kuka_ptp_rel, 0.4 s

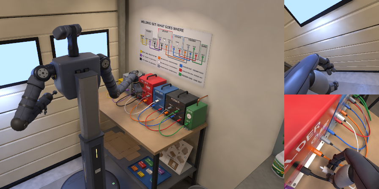R joints 2 18 72 91 -11 -107 108, 165 -668 939, 42 -12 -90, -91 1 -42, 10, tips 14 34 124, 24 59 125, 7 60 125, -10 43 56, -22 41 51. L joints -26 40 -37 143 -29 -83 85, 290 200 987, 16 -11 -98, -87 -49 -9, 23, tips 15 -28 124, 23 -66 125, 6 -66 125, -10 -40 66, -21 -39 59. Torso joints 884. Base. Camera -1398 636 1938, 68 -59 -44, -64 -76 3

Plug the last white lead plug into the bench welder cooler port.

R: PTP_REL {A1 1.14, A2 6.13, A3 0.31, A4 -8.79, A5 0.90, A6 0.51, A7 1.30}
R: GRIP(0.0)
L: PTP_REL {A1 0.05, A2 -0.04, A3 -0.02, A4 -0.05, A5 0.01, A6 -0.01, A7 -0.02}
L: GRIP(23.8)
